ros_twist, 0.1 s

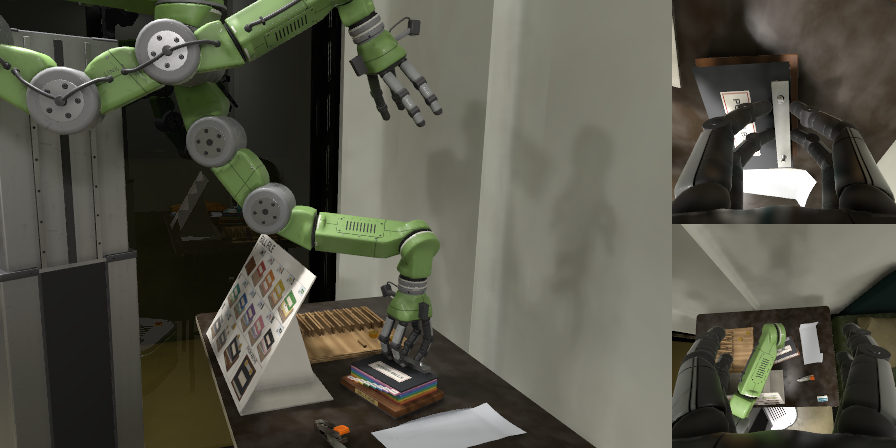R 464 405 579, 23 50 -83, 87 -48 -5, 126, tips 18 -74 147, 18 74 147, -18 74 147, -18 -74 147. L 430 479 67, -6 0 -100, 24 97 -1, 19, tips 19 13 147, 18 -21 147, -18 -17 146, -18 16 146. Base. Camera 1086 -462 578, -66 72 -20, 73 68 2

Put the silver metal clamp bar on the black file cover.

right_twist: {linear: {x: 0.000, y: 0.000, z: 0.000}, angular: {x: 0.00, y: 0.00, z: 0.00}}
right_gripper: {position: 0.126}
right_thumb: {thumb_x: 0.000, thumb_y: 0.000, thumb_z: 0.000}
right_index: {index_x: 0.000, index_y: 0.000, index_z: 0.000}
right_middle: {middle_x: 0.000, middle_y: 0.000, middle_z: 0.000}
right_ring: {ring_x: 0.000, ring_y: 0.000, ring_z: 0.000}
left_twist: {linear: {x: 0.000, y: 0.006, z: -0.003}, angular: {x: 0.00, y: 0.00, z: 0.00}}
left_gripper: {position: 0.031}
left_thumb: {thumb_x: 0.000, thumb_y: 0.011, thumb_z: 0.004}
left_index: {index_x: 0.000, index_y: 0.000, index_z: 0.000}
left_middle: {middle_x: 0.000, middle_y: -0.020, middle_z: 0.003}
left_ring: {ring_x: 0.000, ring_y: 0.012, ring_z: 0.005}
cmd_vel: {linear: {x: 0.000, y: 0.000}, angular: {z: 0.00}}
